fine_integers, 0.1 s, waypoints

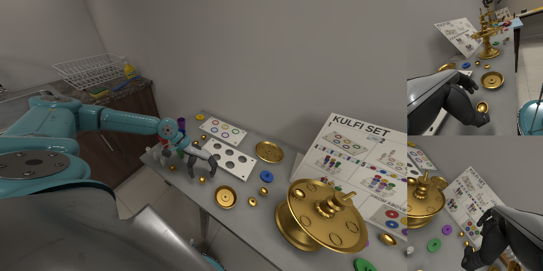R 406 -350 253, 0 0 -100, 98 20 0, 34, tips 15 13 110, 15 81 111, 6 43 75. L 353 216 59, -28 -27 -92, -69 72 -1, 59, tips 15 -11 125, 24 -85 126, 6 -85 125. Base. Head 36 44. Camera 137 49 538, 57 42 -70, 59 -80 0
40623,-34998,25300,-19851,-24341,-22,3432,1543,1277,11046,1532,8075,11115,634,4343,7470,35342,21599,5862,10275,-25669,2166,5908,1466,-1073,12452,2385,-8451,12554,604,-8510,12534,0,0,0,6363,7746

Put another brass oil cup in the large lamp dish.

40646,-35010,25351,-19847,-24340,-27,3481,1531,1233,10972,1531,8126,11164,633,4331,7519,35342,21599,5862,7468,-27791,1073,4652,1465,-1468,12450,2403,-7655,12551,605,-7757,12531,0,-41,-5,6301,7746
